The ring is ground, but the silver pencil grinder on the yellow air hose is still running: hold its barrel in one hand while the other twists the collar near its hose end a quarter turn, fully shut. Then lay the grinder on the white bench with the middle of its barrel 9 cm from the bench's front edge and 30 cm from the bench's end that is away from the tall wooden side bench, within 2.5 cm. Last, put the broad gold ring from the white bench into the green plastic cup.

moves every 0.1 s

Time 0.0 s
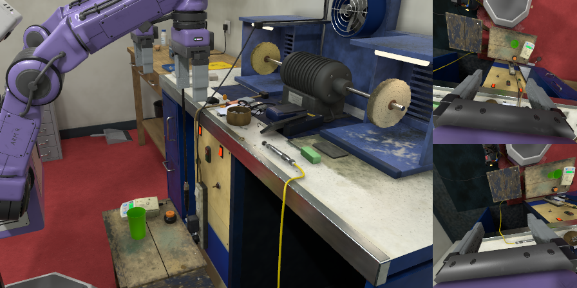C525 R489556433500600500461500592094e417542418 L448563524500600500461500592094e372544532

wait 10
R500499500 L500499500
R500495500e500495500 L500495500e500495500
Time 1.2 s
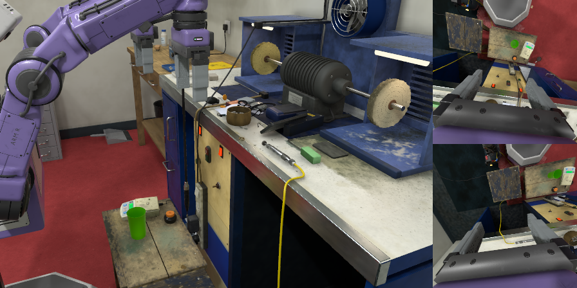C525 R489555433500600500461500592094e417542418 L448563524500600500461500592094e372544532

R500489500e500489500 L500489500e500489500
R500481500e500480500 L500481500e500480500
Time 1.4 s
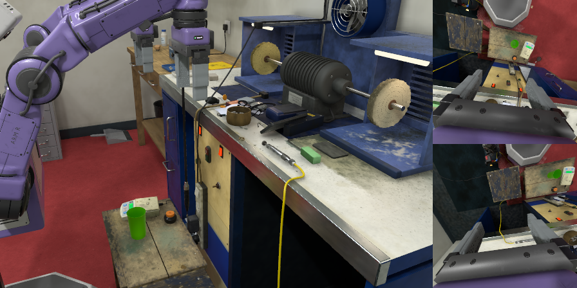C525 R489554433500600500461500592094e418541418 L448562524500600500461500592094e372543532

R499473500e501475501 L499473500e501475500
R500466500e504474504 L500466500e503474499
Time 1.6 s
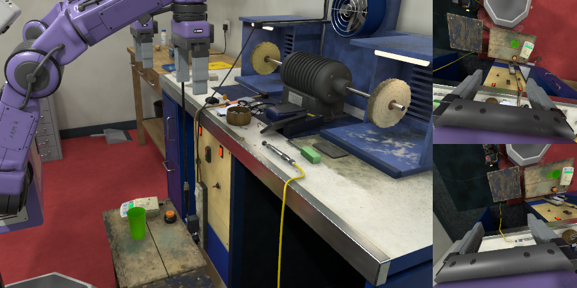C525 R489551433500600500461500592094e418538418 L448558524500600500461500592094e372539532

R500465500e504473504 L500465500e504473499
R500467500e503472503 L500468500e502472499
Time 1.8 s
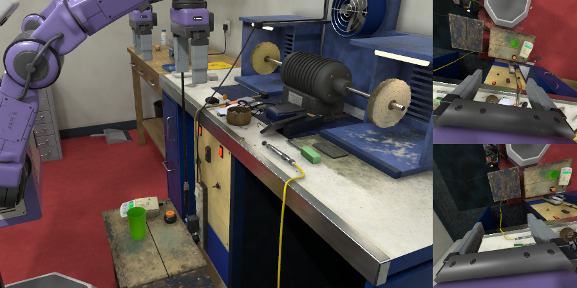C525 R489545433500600500461500592094e418534419 L448553524500600500461500592094e373535532

R500470500e501472501 L500470500e501471500
R500471500e500472500 L500471500e500471500
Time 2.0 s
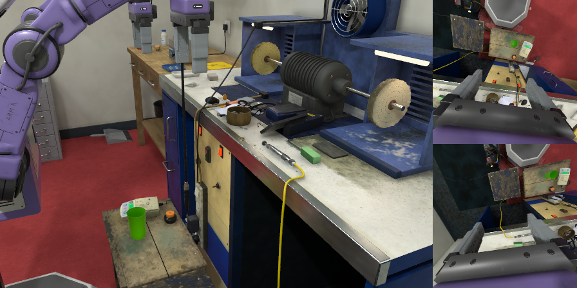C525 R489540433500600500461500592094e418529419 L448548524500600500461500592094e373531532

R500471501e500471500 L500471500e500471500
R500471501e500471500 L500471500e500471500
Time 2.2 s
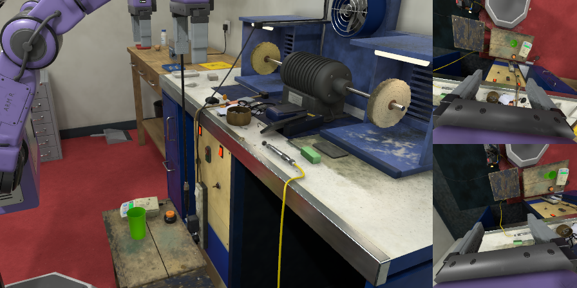C525 R489536433500600500461500592094e419525419 L448543524500600500461500592094e373526532

R500471500e500471500 L500471500e500471500
R500471500e500471500 L500472500e500471500
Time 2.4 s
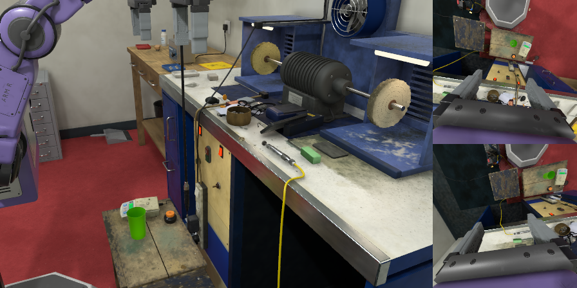C525 R489531433500600500461500592094e419520419 L448539524500600500461500592094e373522532

R500471500e500471500 L500471500e500471500
R500471500e500471500 L500472500e499471500
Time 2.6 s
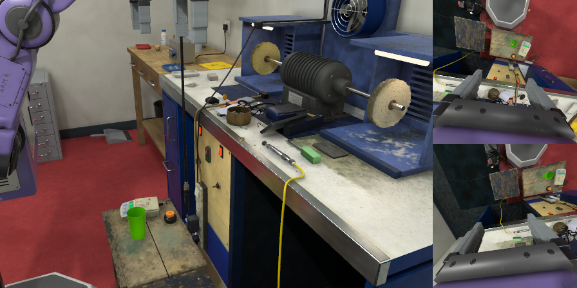C525 R489526433500600500461500592094e419516419 L448534524500600500461500592094e373517532

R500471500e500471500 L500471500e500471500
R500471500e500471500 L500471500e500471500
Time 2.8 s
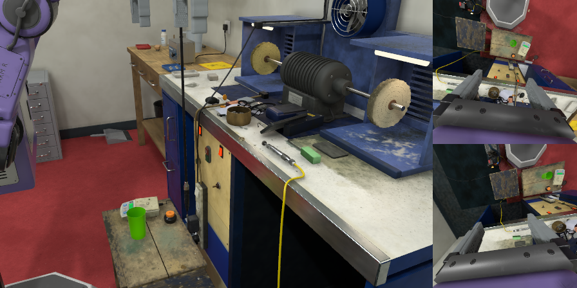C525 R489522433500600500461500592094e419511419 L448530524500600500461500592094e373512532

R500473500e498470498 L500473500e498470501
R500479500e496470495 L500479500e496470501
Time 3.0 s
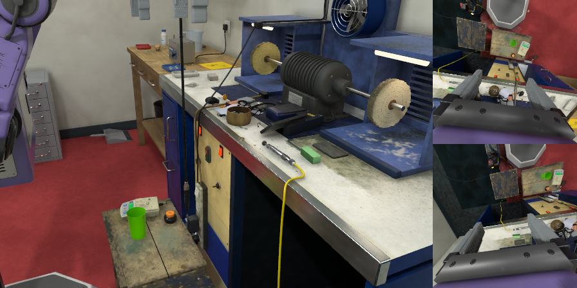C525 R489517433500600500461500592094e419506419 L448525524500600500461500592094e373508532

R500486500e496478495 L500486501e496478501
Re497488497 Le497488501
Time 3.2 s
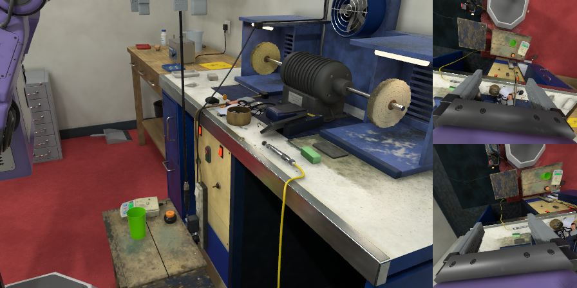C525 R489515433500600500461500592094e418502418 L448522524500600500461500592094e372503532

hold
L500499500
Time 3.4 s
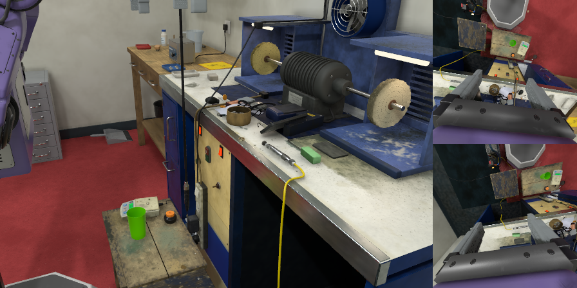C525 R489514433500600500461500592094e418501418 L448522524500600500461500592094e372502532

hold
hold
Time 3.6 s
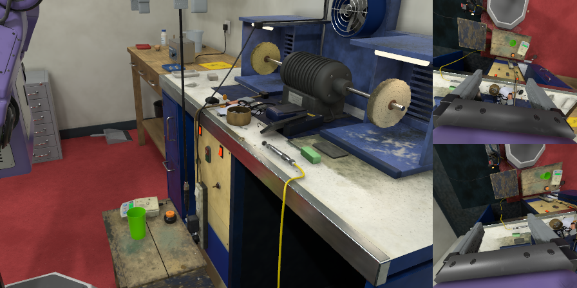C525 R489514433500600500461500592094e418501418 L448522524500600500461500592094e372502532

hold
hold
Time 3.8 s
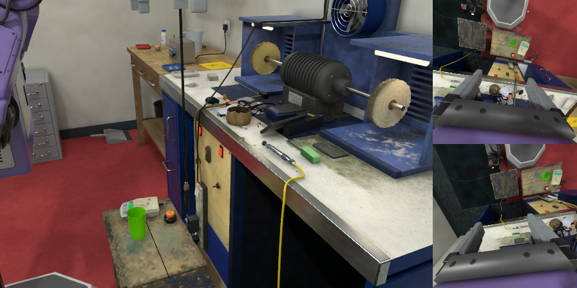C525 R489514433500600500461500592094e418501418 L448522524500600500461500592094e372502532

hold
hold
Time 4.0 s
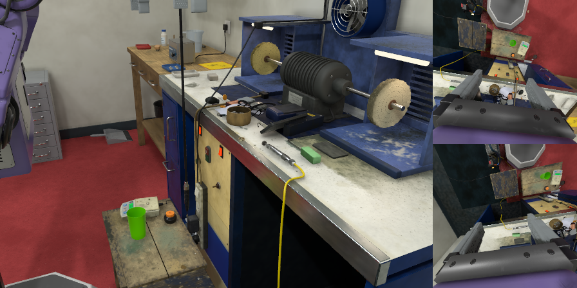C525 R489514433500600500461500592094e418501418 L448522524500600500461500592094e372502532

hold
R499500500
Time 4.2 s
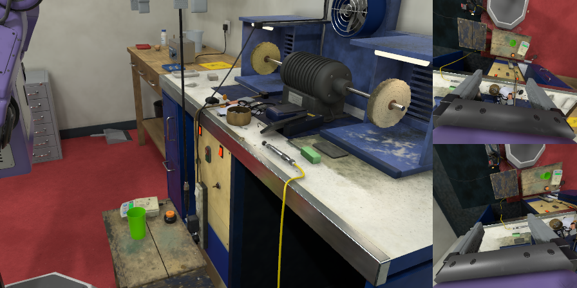C525 R489514433500600500461500592094e418501418 L448522524500600500461500592094e372502532

hold
R502503502500498499500
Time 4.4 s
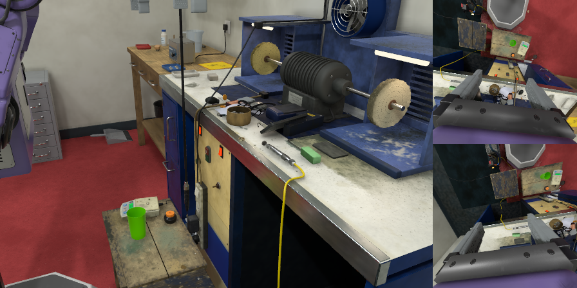C525 R489514433500600500461500592094e417501418 L448522524500600500461500592094e372502532

R505508504500496499500
R512518507499491498500
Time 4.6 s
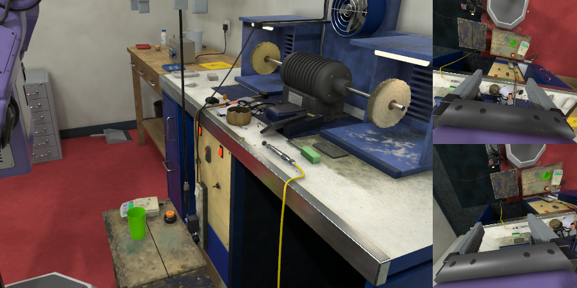C525 R489515433501600500460500591094e417501417 L448522524500600500461500592094e372502532

R519529510498485497495
R527539515498480495500
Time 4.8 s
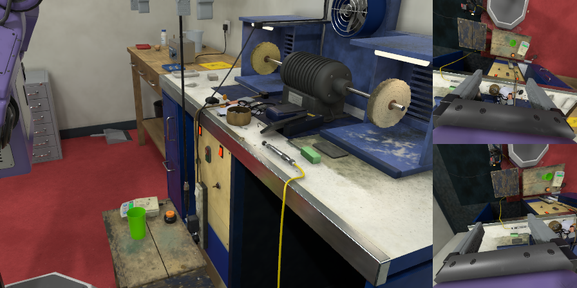C525 R492518434502600499454502589089e418501417 L448522524500600500461500592094e372502532

R531544519498477494496 L500500500
R533547521498476493500
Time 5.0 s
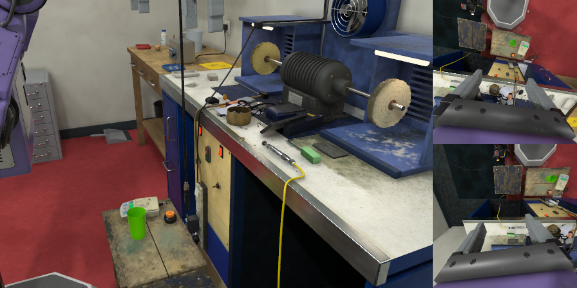C525 R496525437505600498444504582085e419502415 L448522524500600500461500592094e372502532

R533547522498476493497
R533548523498475493500
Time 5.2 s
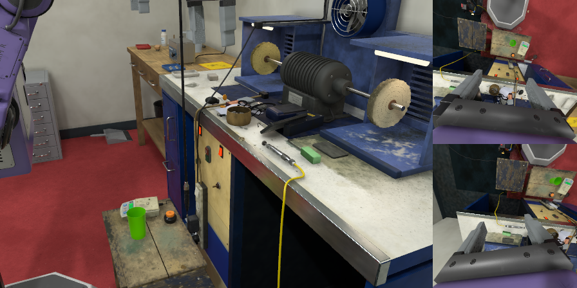C525 R502533440508600498433507574082e421503415 L448522524500600500461500592094e372502532

R533547524498475493496
R534548525498475493500
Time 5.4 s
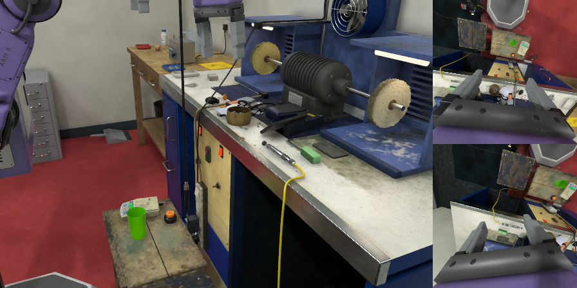C525 R507540444512599498424511564078e424505414 L448522524500600500461500592094e372502532

R534548525498475493497
R533548526498475493500
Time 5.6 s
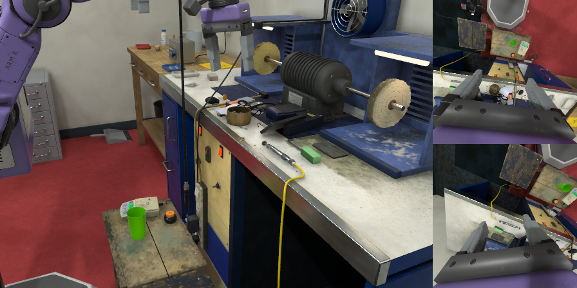C525 R512548448516599498417514554075e428507415 L448522524500600500461500592094e372502532

R533547527498474493496
R532547528498474493500
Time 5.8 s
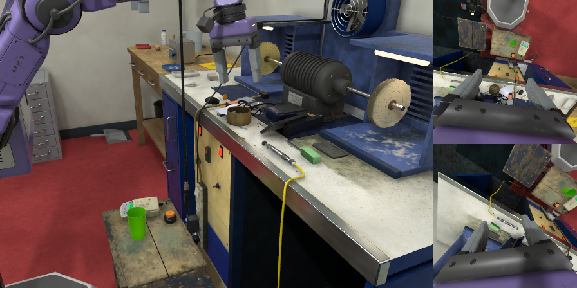C525 R517555452519598500411518542071e432510415 L448522524500600500461500592094e372502532

R532547528498474493497
R531547529498475493500
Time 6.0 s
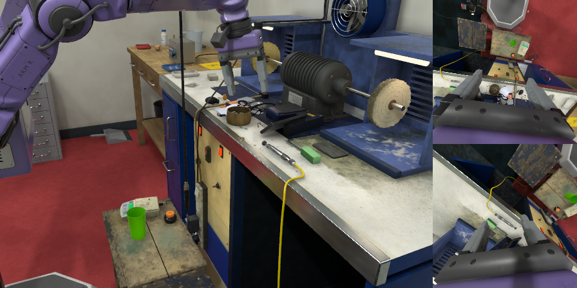C525 R522563456523597501406521528068e436513417 L448522524500600500461500592094e372502532

R531547529498475493496e523525515
R531547530498475493500
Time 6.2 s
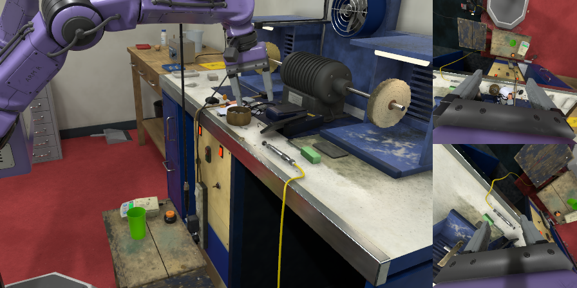C525 R527570461526597504404525515064e439517418 L448522524500600500461500592094e372502532

R530547531498475493497
R529547532498475493500
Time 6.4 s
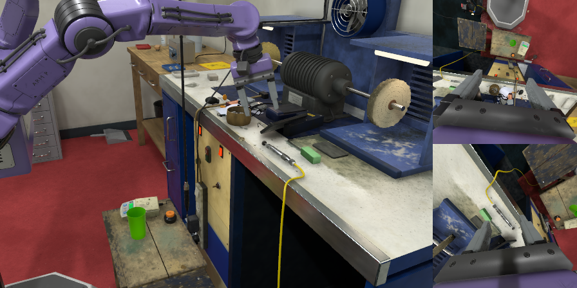C525 R532577466528596506404528502061e443522421 L448522524500600500461500592094e372502532

R529546532497475493497
R528546532497475493500
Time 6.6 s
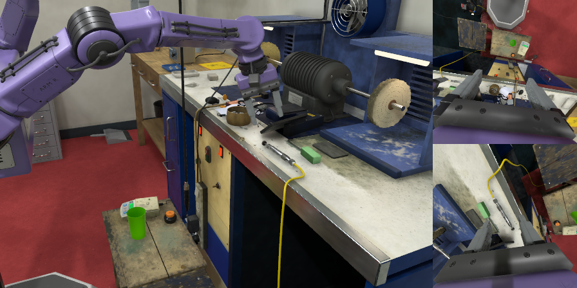C525 R536585471530595509406531489058e447527424 L448522524500600500461500592094e372502532

R526544531498476493496
R522539527498479494500
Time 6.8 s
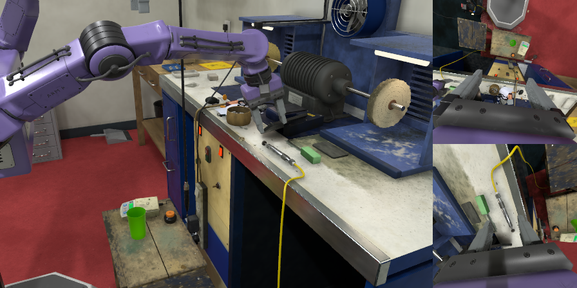C525 R541592476532594512409534476054e450534428 L448522524500600500461500592094e372502532

R516530521499483495500
R511519513499489496500
